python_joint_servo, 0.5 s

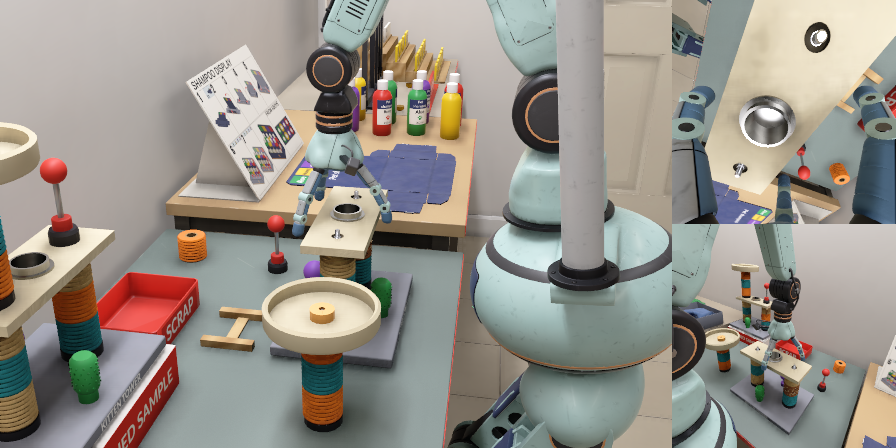R joints -4 12 136 -2 24 -2, 313 24 197, 0 -1 -100, 99 14 0, 142, tips 0 -88 143, 76 44 143, -76 44 144. Torso joints 281. Base. Camera -96 1153 706, 31 -86 -40, -94 -34 0
arm.servo_j([-0.077, 0.210, 2.377, -0.040, 0.425, -0.027])
arm.gripper.move(0.142)
arm.move_thumb(0.000, -0.088, 0.143)
arm.move_index(0.076, 0.044, 0.143)
arm.move_middle(-0.076, 0.044, 0.144)
torso.move(0.281)
base.move(0.000, 0.000, 0.000)

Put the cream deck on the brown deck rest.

arm.servo_j([-0.077, 0.223, 2.378, -0.041, 0.411, -0.025])
arm.gripper.move(0.139)
arm.move_thumb(0.000, -0.076, 0.146)
arm.move_index(0.064, 0.037, 0.146)
arm.move_middle(-0.064, 0.037, 0.147)
